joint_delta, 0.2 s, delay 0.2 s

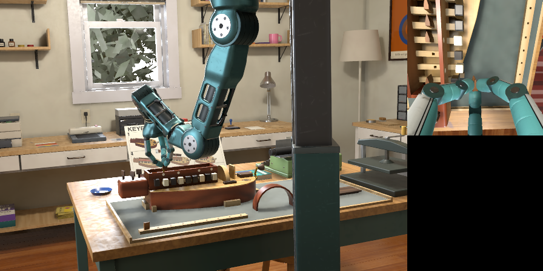R joints 31 17 111 -40 -104 -144, 377 -292 187, -16 -2 -99, -3 100 -1, 4, tips 0 -10 151, 9 5 151, -9 5 151. Torso joints 727. Base. Camera -16 1230 503, 16 -98 -14, -99 -16 -3

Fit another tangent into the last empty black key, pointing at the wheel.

R583620294525565467496t500509495i490494494m510494494 B500500500
